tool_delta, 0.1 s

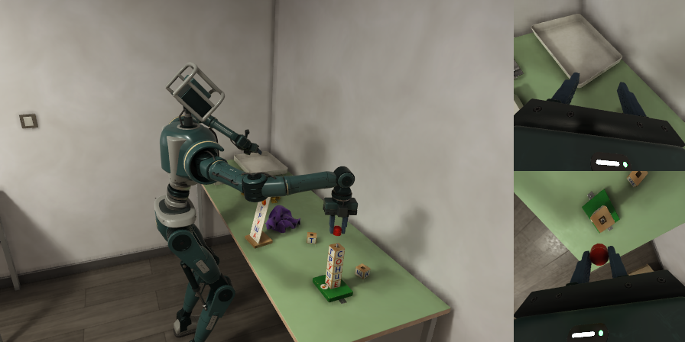R 303 711 1148, 0 100 0, 100 0 1, 31. L -1 788 2175, 37 57 73, 89 -1 -45, 70. Base. Camera 1013, 1 39 92, 100 -2 0

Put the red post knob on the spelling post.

R518515520500500476492 L500500500 B500500500
